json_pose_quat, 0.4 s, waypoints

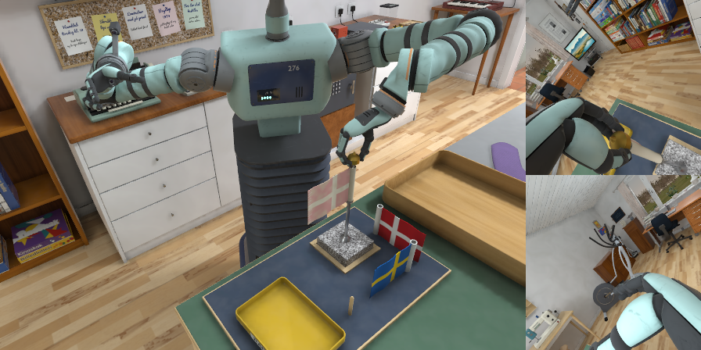R 401 -359 449, 72 69 -9, 68 -72 -11, 81, tips 13 -10 103, 18 89 104, 3 90 105. L 473 99 281, 0 0 -100, -18 98 0, 18, tips 13 -24 104, 20 -55 106, 5 -54 105. Base. Camera 1079 -129 689, -82 4 -57, 10 99 -6
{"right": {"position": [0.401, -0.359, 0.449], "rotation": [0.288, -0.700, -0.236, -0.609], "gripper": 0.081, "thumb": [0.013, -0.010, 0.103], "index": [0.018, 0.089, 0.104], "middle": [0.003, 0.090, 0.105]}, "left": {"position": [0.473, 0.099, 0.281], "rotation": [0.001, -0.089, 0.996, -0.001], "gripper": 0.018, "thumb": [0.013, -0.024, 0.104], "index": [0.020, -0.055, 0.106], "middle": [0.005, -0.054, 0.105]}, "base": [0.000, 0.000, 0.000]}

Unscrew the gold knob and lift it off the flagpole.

{"right": {"position": [0.401, -0.358, 0.449], "rotation": [0.287, -0.700, -0.237, -0.609]}, "left": {"position": [0.472, 0.100, 0.281], "rotation": [0.000, -0.069, 0.998, 0.000], "gripper": 0.022, "thumb": [0.012, -0.021, 0.103], "index": [0.020, -0.058, 0.105], "middle": [0.005, -0.056, 0.104]}}
